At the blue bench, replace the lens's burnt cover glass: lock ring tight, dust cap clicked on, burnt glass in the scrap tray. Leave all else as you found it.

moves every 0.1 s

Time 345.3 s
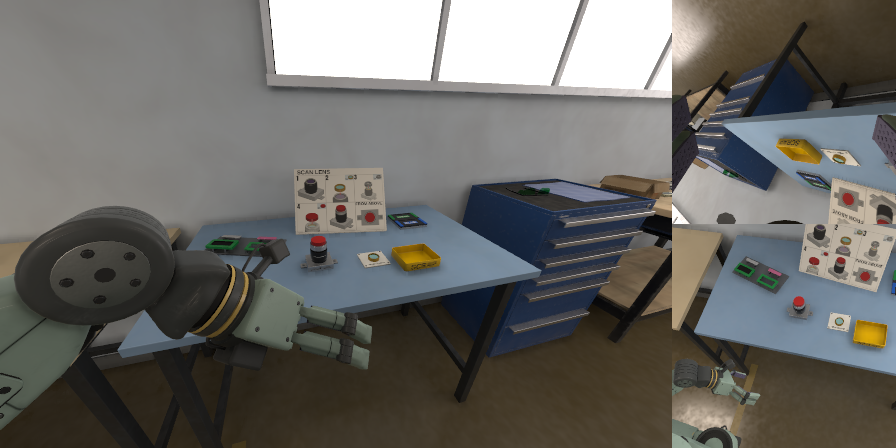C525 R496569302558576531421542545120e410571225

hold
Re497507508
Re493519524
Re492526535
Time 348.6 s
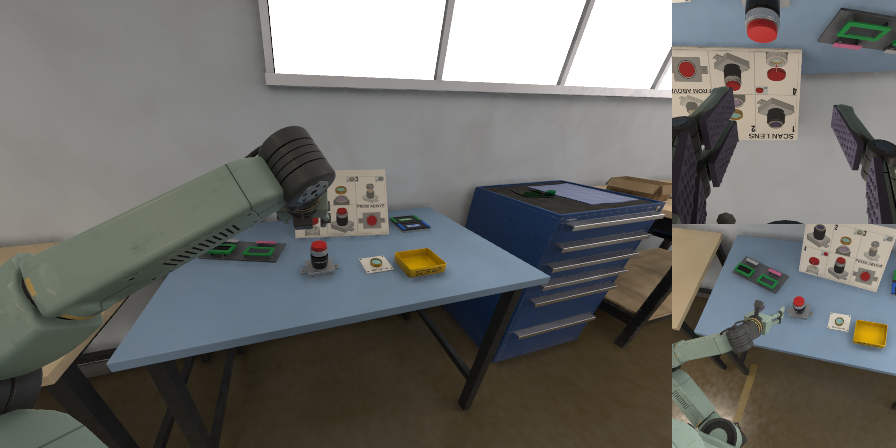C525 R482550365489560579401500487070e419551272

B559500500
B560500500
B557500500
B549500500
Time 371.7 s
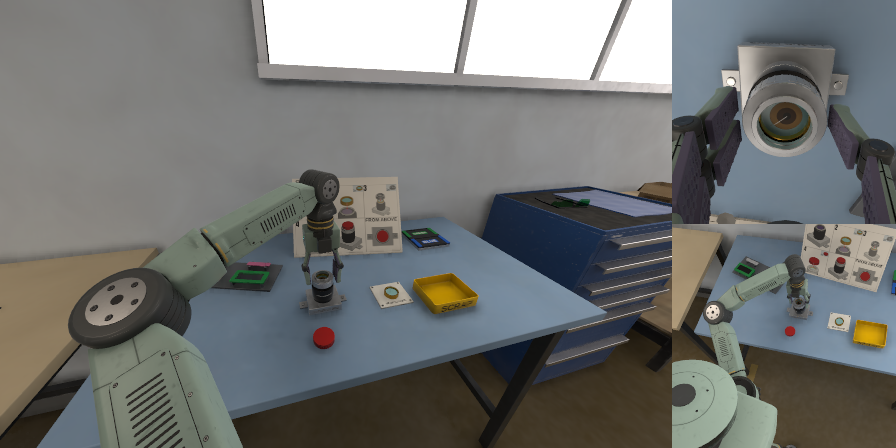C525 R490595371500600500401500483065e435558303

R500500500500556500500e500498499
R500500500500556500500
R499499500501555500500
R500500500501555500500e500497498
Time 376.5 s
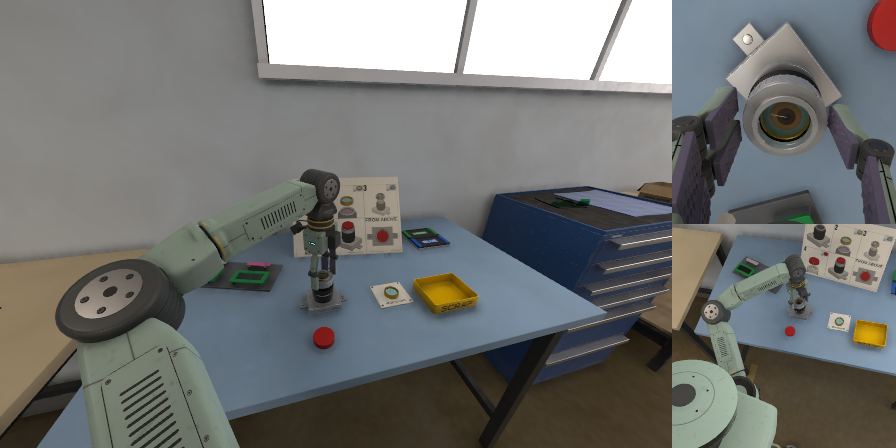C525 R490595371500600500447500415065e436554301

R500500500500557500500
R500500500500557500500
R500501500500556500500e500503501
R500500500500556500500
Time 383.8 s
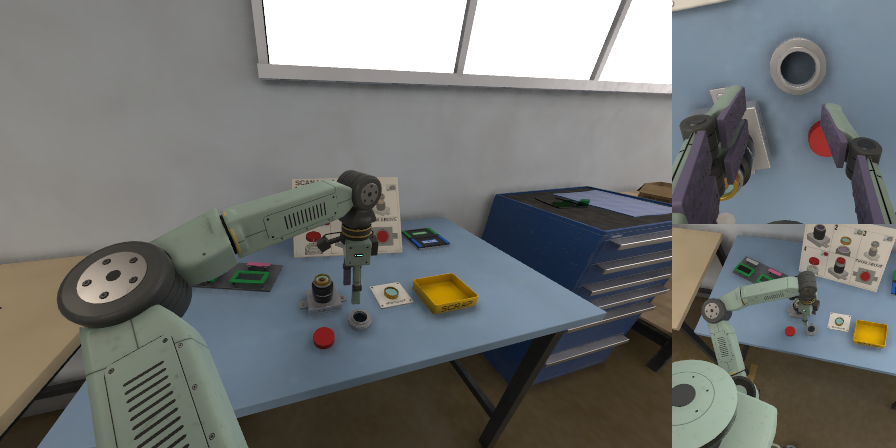C525 R509591357500600500507500400054e440547301

R465488527
R462496529
R466505524
R475513517
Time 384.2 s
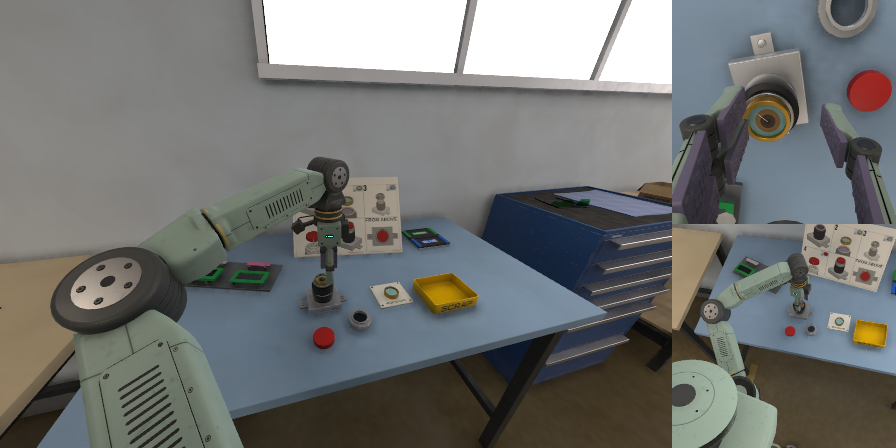C525 R494589368500600500507500400054e438549301

R487516510
R495513505
R499508501
R500504499
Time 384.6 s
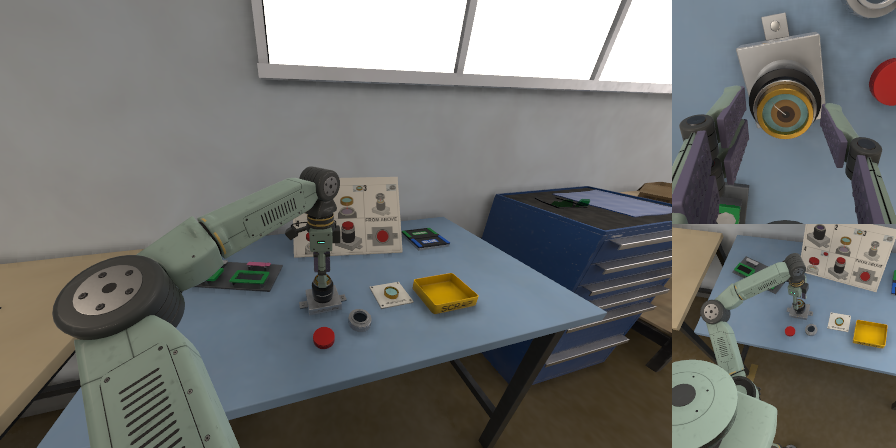C525 R490594371500600500507500400054e437552301

hold
hold
hold
R501500500500500500478
hold
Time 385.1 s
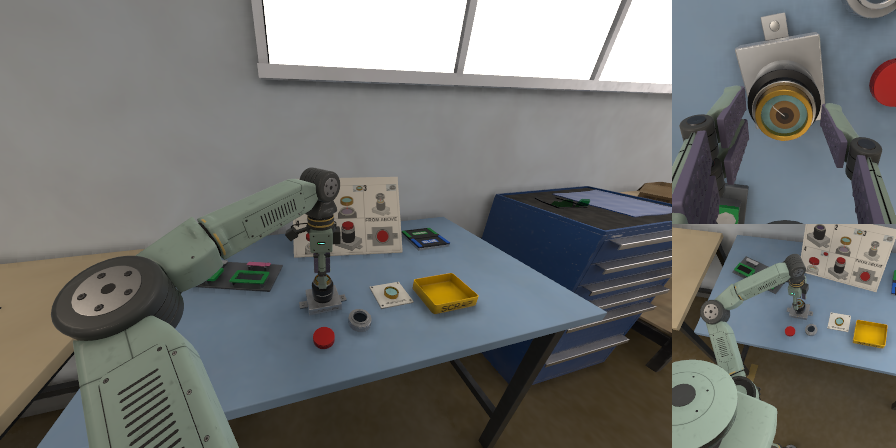C525 R490594371500600500507500400053e436552301

R500500500
hold
hold
hold
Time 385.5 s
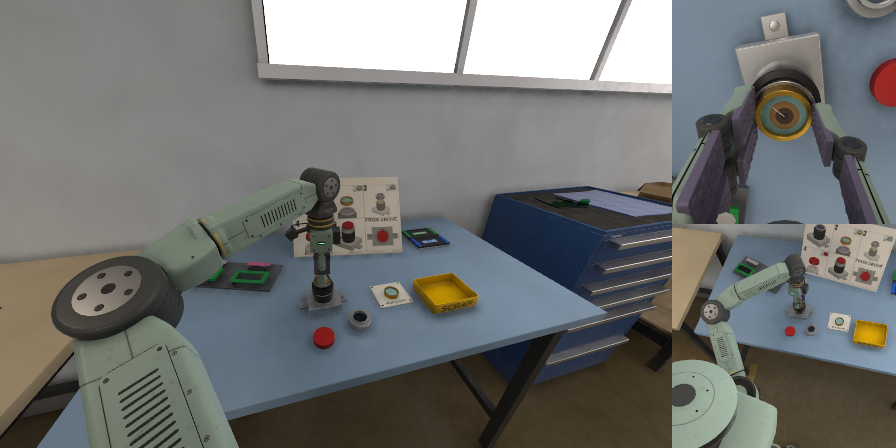C525 R490594371500600500507500400040e436552301

hold
hold
R500497500500500500490
R500493500
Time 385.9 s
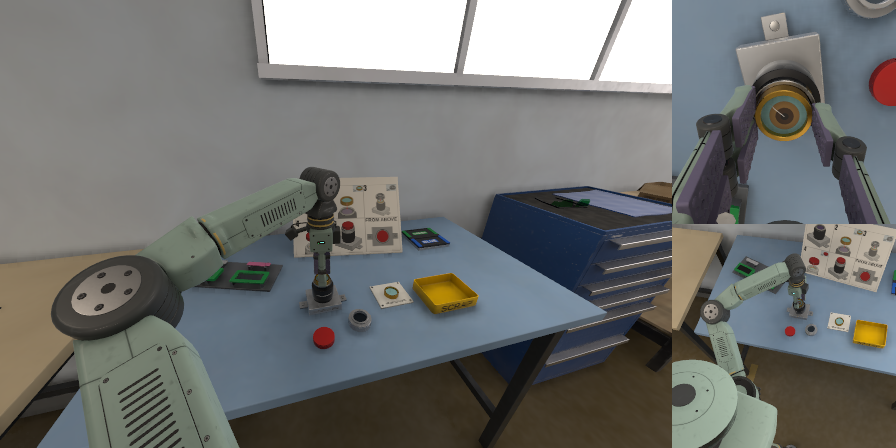C525 R490593371500600500507500400040e436552301

R508488501
R521486501500501500500
R535489501500502500500
R547496502500502500500
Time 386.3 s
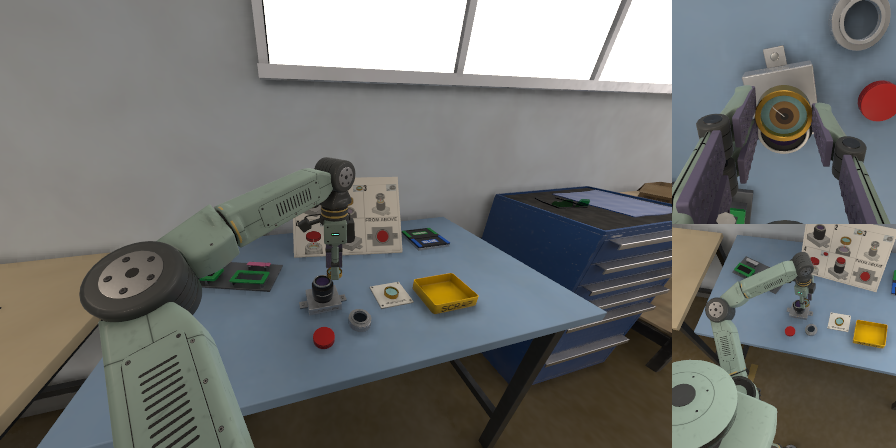C525 R501589371500600500505500400040e442548304

R554501503500502500500e530499524
R556503503500503500500
R554502502500503500500
R555502502501502499500
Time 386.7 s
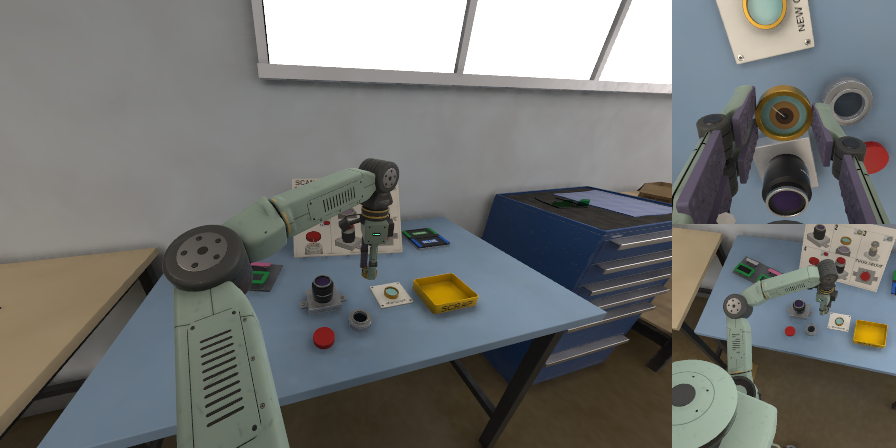C525 R522590372499600499502499400040e456548314

R554502503501502499500
R554502503500503500500
R554502503500503500500
R554502502501502499500
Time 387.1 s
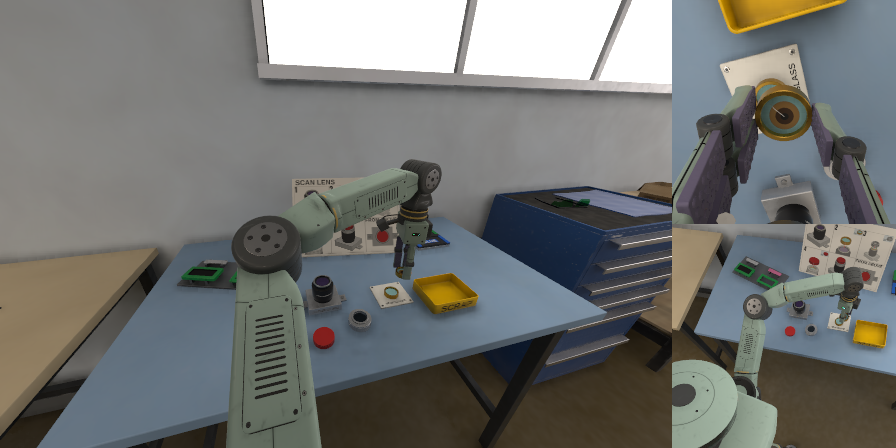C525 R545590374499600499498499400040e474547322

R555503502501502499500
R554504503501503500500
R552508503501503500500
R547515502501502499500
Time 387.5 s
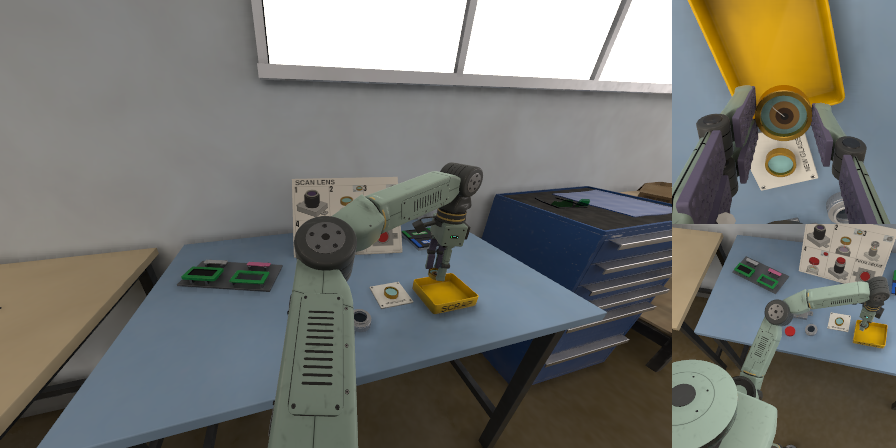C525 R572593375499600500494500400040e495549326

R535520501501502499500
R516522501
R504517501500501499500
hold
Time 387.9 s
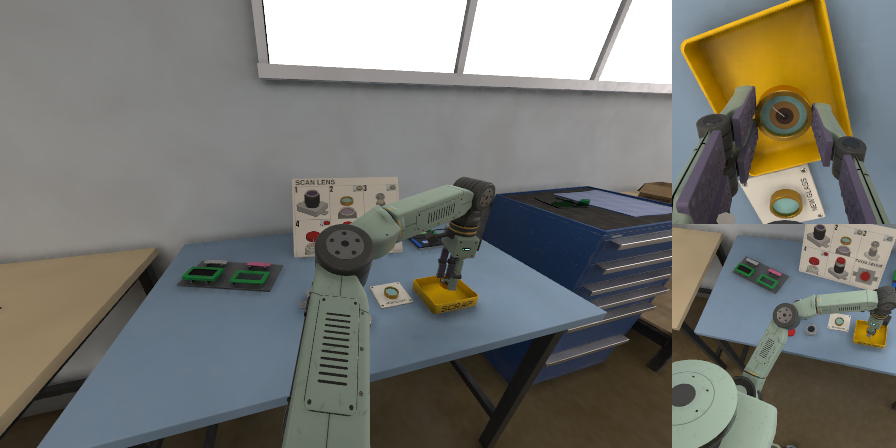C525 R578601375500600500492500400040e503554328

hold
R500500500
hold
R499504500e499505502
R499510500
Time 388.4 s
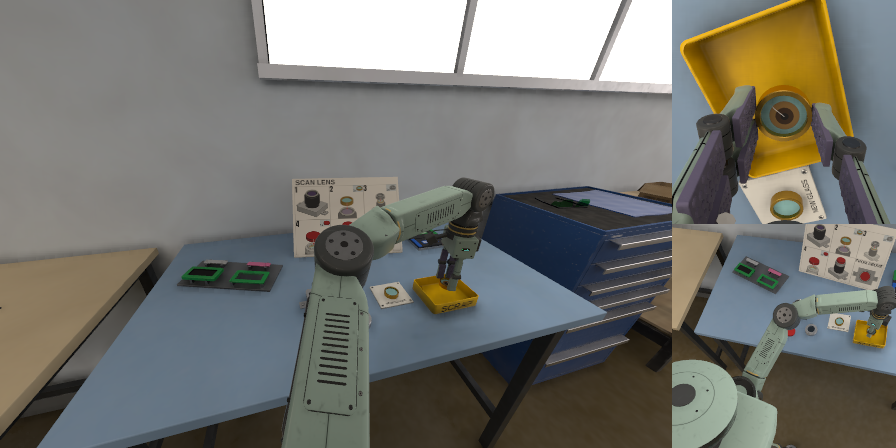C525 R578601375500600500492500400040e502555328

R500517500
R500522500
R500521500
R499515500
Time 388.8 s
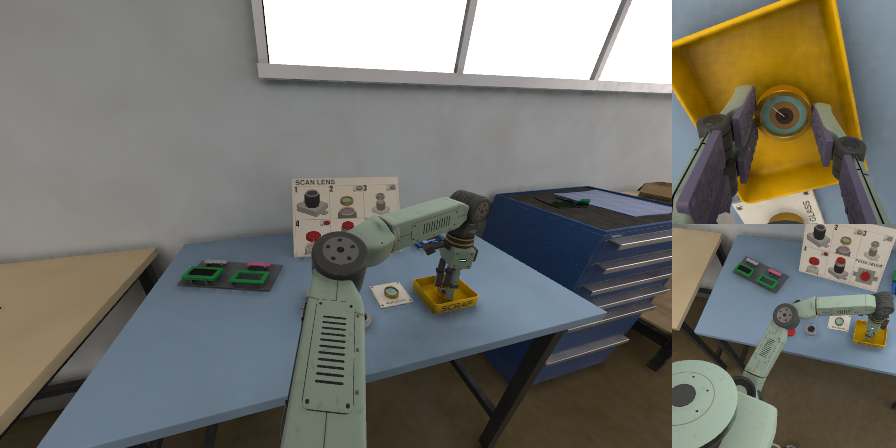C525 R578610375500600500492500400040e501558330

R500508500
hold
hold
hold
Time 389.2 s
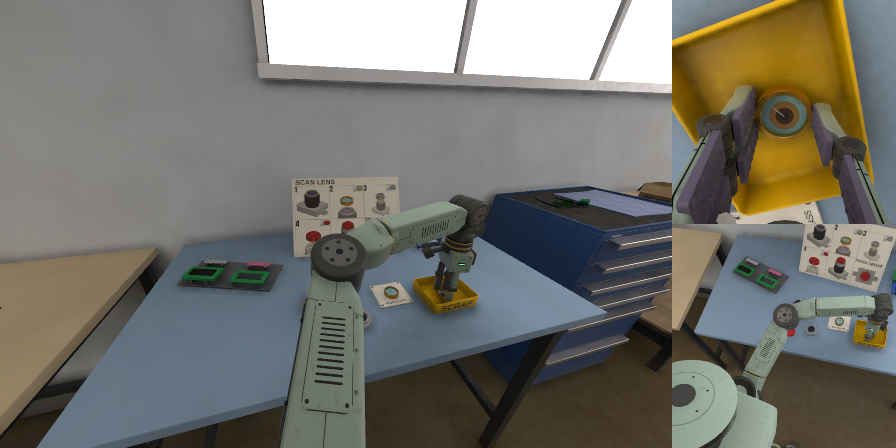C525 R578612375500600500492500400040e500559330

R500500500500500500510
R500500500500500500509
hold
hold
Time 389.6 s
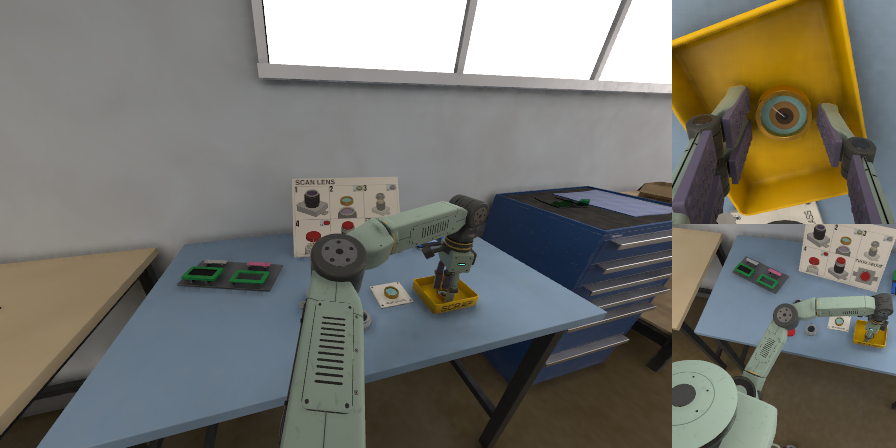C525 R578612375500600500492500400049e500559330

R500499500
R500491500
R498481500500500500508
R492472500
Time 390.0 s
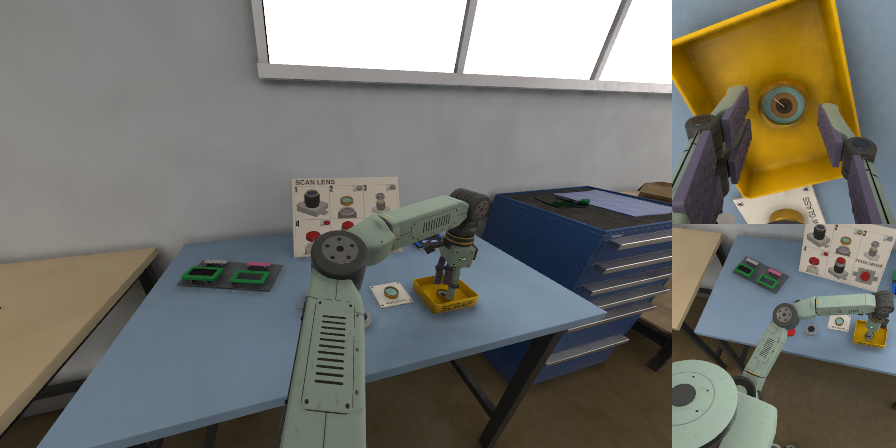C525 R578608375500600500492500400050e501557329

R482470500
R467479501
R453492502
R446499502
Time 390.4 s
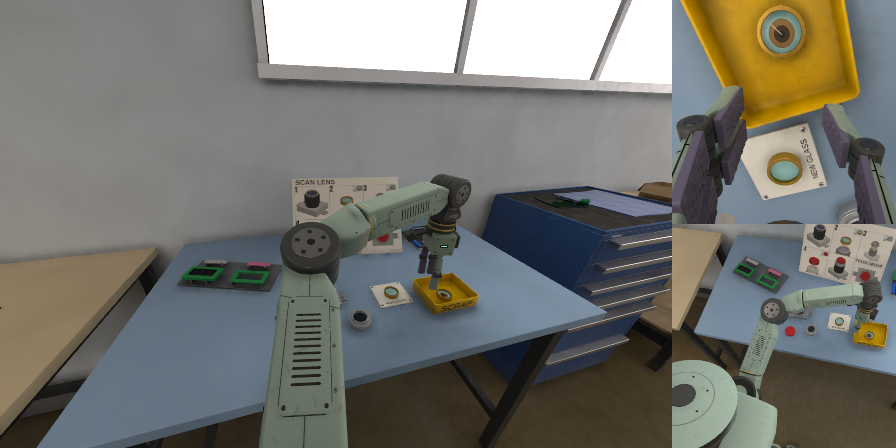C525 R562599376500600501492501400057e489552327

R445501501
R451507501
R457515502
R473520501e476512497
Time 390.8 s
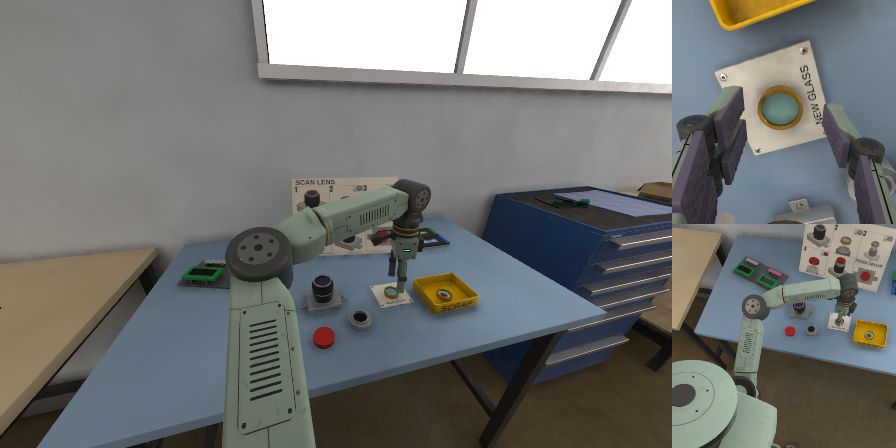C525 R543602376501600501492501400057e470553323

R488519500
R497513500
hold
hold
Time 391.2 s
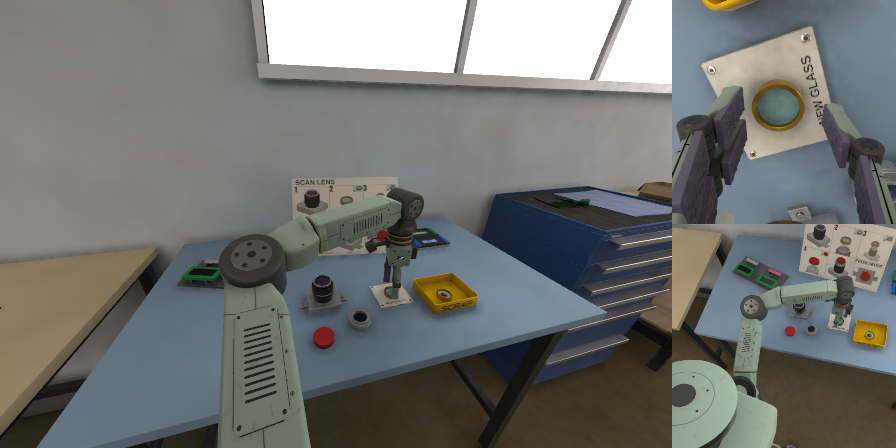C525 R540608376500600500492500400057e467556323

hold
R500504502
R500508504
R500509504
R500507502
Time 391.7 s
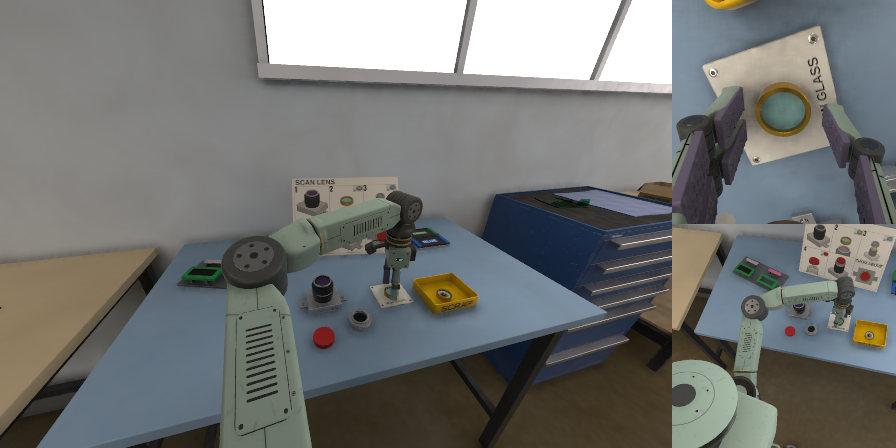C525 R540610377500600500492500400057e468557324

hold
hold
R500500500500500500475
hold
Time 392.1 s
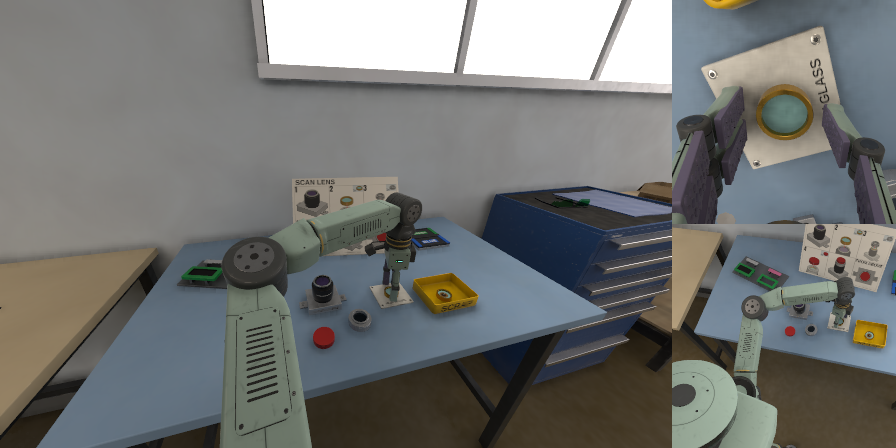C525 R540611377500600500492500400056e467558324

hold
hold
hold
hold
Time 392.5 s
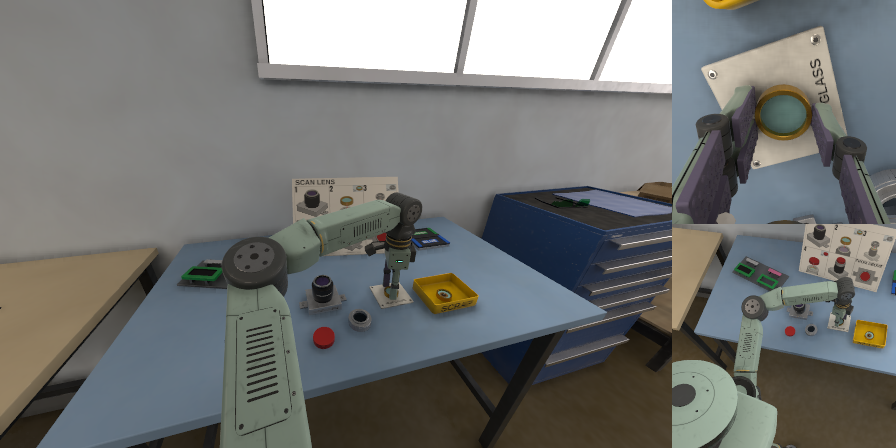C525 R540611377500600500492500400040e468558324

hold
hold
R500500500500500500490
hold
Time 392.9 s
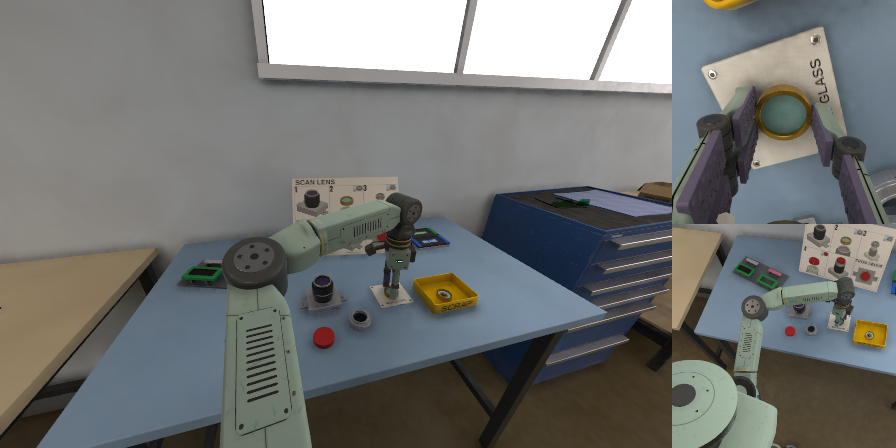C525 R540611377500600500492500400040e467558324

hold
hold
hold
R500492500
R499482499500498500500
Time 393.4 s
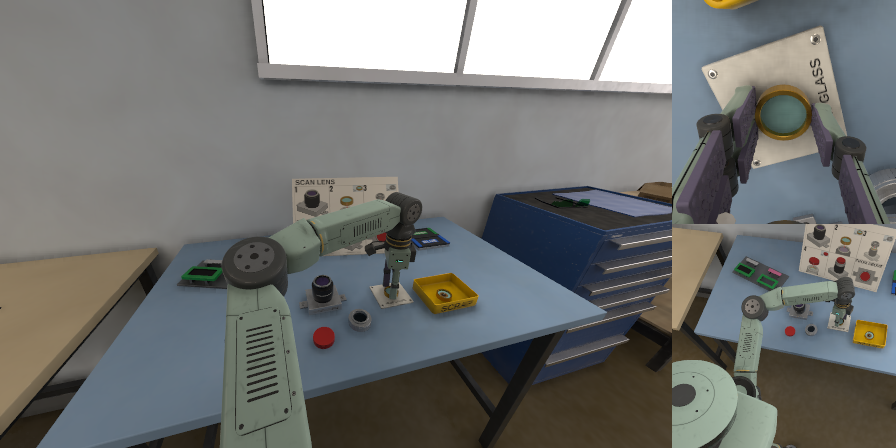C525 R540611377500600500492500400040e468557324

R494468499500493498500
R488459499501488497500
R476459497501485496500
R466466495500485496500
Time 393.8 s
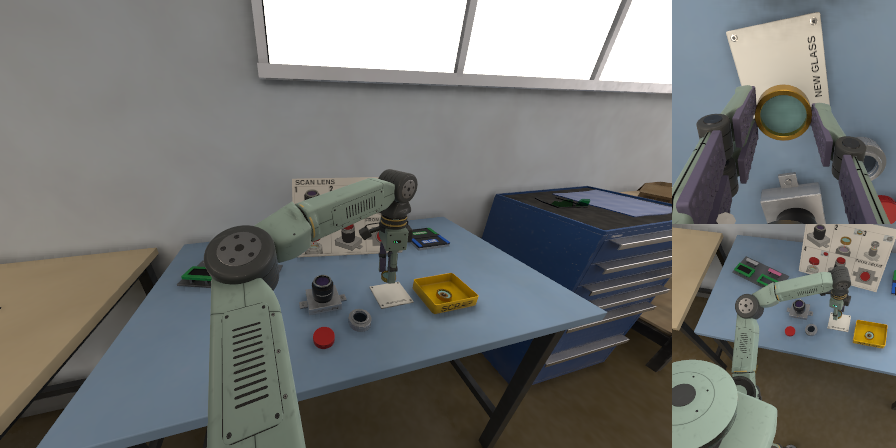C525 R535594377504600502508502400040e463550319

R458477494500485496500
R454486494500485496500
R450493493501485496500e460501473
R449498493500485496500
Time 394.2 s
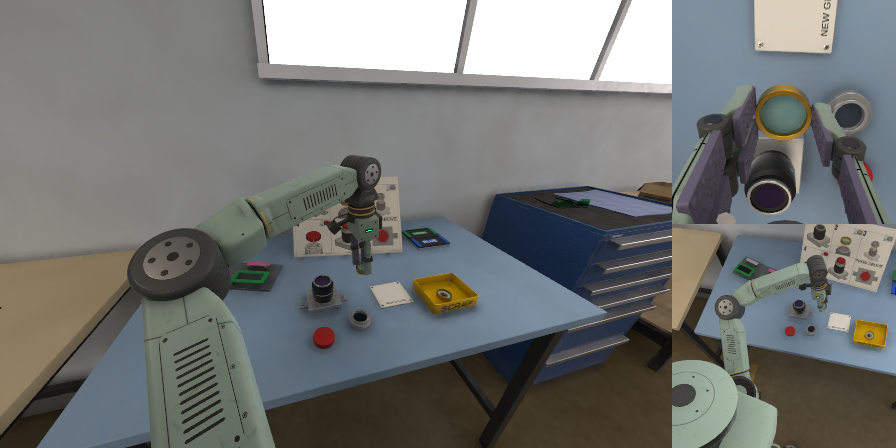C525 R515587374510599505530502405040e448547308

R449500494500485496500
R451500494500487496500
R457503494500492498500
R467507495
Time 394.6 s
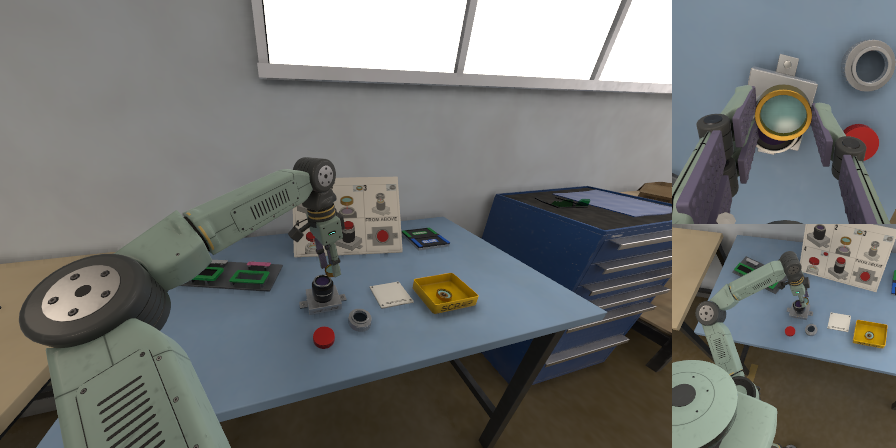C525 R495587371514599507546500411040e434549296

R482509498
R493508500
R499505500
hold
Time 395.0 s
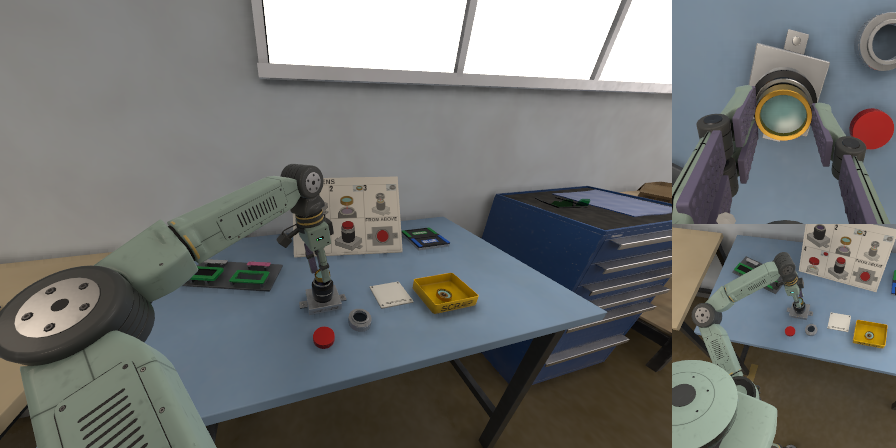C525 R490590370513599507547500411040e431551294

hold
hold
R501502500
R501504500
R500505500
